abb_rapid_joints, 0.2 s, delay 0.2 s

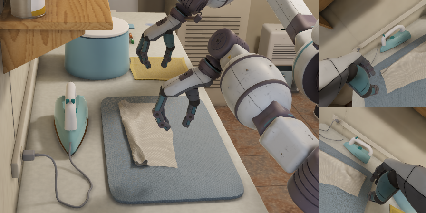R joints 16 119 32 122 90 -58 52, 667 -324 167, 0 0 -100, 100 0 0, 35, tips 21 30 153, 30 86 155, 5 86 155. L joints 135 45 -74 123 71 -96 73, 671 93 168, 0 0 -100, -100 0 0, 35, tips 21 -30 153, 30 -85 154, 6 -85 155. Torso joints 290. Camera 938 1306 851, -16 -87 -46, -99 15 6
T_ROB_R: MoveAbsJ [16.5,118.7,31.8,121.7,89.6,-58.5,52.4], vmax, fine, tool0;
T_ROB_R: g_MoveTo 35.1;
T_ROB_R: Set_thumb [21.3,30.1,153.3];
T_ROB_R: Set_index [29.9,85.7,154.8];
T_ROB_R: Set_middle [5.5,85.6,154.8];
T_ROB_L: MoveAbsJ [134.9,45.2,-74.1,122.5,71.3,-96.4,73.3], vmax, fine, tool0;
T_ROB_L: g_MoveTo 34.7;
T_ROB_L: Set_thumb [21.4,-30.1,153.4];
T_ROB_L: Set_index [29.6,-85.2,154.5];
T_ROB_L: Set_middle [5.7,-85.3,154.6];
Set_torso [289.7];

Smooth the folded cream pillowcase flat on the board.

Stop;
